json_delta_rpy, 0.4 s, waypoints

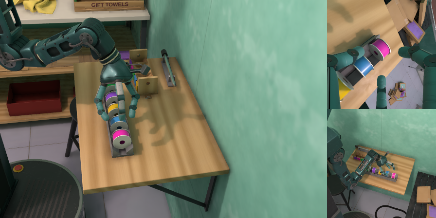R 456 -146 943, 17 -61 -77, -73 -61 32, 69, tips 0 -43 153, 37 21 152, -37 21 152. Base. Camera 550 -903 1610, 3 77 -64, 100 3 8

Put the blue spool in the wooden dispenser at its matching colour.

{"arm": {"position": {"x": -1.6, "y": 3.9, "z": -3.1}, "rotation": {"roll": -0.2, "pitch": -0.3, "yaw": -1.0}, "thumb": {"thumb_x": 0.0, "thumb_y": 0.2, "thumb_z": 0.0}, "index": {"index_x": 0.1, "index_y": 0.6, "index_z": 0.6}, "middle": {"middle_x": -0.1, "middle_y": 0.6, "middle_z": 0.6}}, "base": {"forward": -0.2, "left": 0.0, "turn_left": 0.0}}
